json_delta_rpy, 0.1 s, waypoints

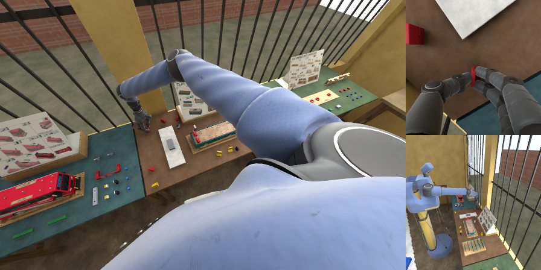R 891 67 51, -4 3 -100, -74 67 5, 2, tips 0 -13 176, 15 12 178, -15 11 178. Base. Head -27 57. Camera 123 -34 918, 48 -25 -84, -46 -89 0

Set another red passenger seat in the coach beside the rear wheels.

{"arm": {"position": {"x": -70.3, "y": -109.8, "z": 54.3}, "rotation": {"roll": 0.1, "pitch": 0.1, "yaw": 36.3}, "grip": 0.00, "thumb": {"thumb_x": 0.0, "thumb_y": 11.3, "thumb_z": -4.9}, "index": {"index_x": 0.0, "index_y": -9.0, "index_z": -4.0}, "middle": {"middle_x": 0.0, "middle_y": -8.3, "middle_z": -3.6}}, "head": {"pan": -0.4, "tilt": -0.1}}
